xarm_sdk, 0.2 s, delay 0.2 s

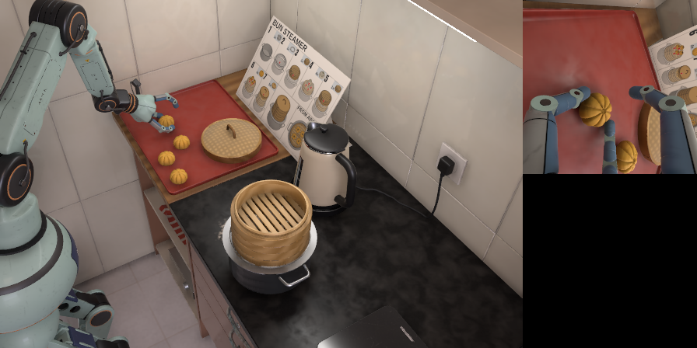R 497 348 38, 75 8 -66, 42 -83 37, 65, tips 0 -40 146, 35 20 147, -35 20 147. Base. Camera 38 -1018 1159, 36 61 -70, 86 -51 0
arm.set_servo_cartesian([497.0, 348.4, 37.7, 150.6, -40.8, 47.3])
arm.set_gripper_position(387)
arm.move_thumb(0.0, -40.5, 146.5)
arm.move_index(34.7, 19.9, 146.8)
arm.move_middle(-35.2, 20.1, 146.8)
base.move(0.0, 0.0, 0.0)

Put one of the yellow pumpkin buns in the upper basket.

arm.set_servo_cartesian([496.6, 348.3, 37.7, 150.6, -40.9, 47.3])
arm.set_gripper_position(324)
arm.move_thumb(0.0, -35.5, 146.5)
arm.move_index(29.7, 16.9, 146.8)
arm.move_middle(-30.2, 18.1, 146.8)
base.move(-0.1, -0.1, 0.0)
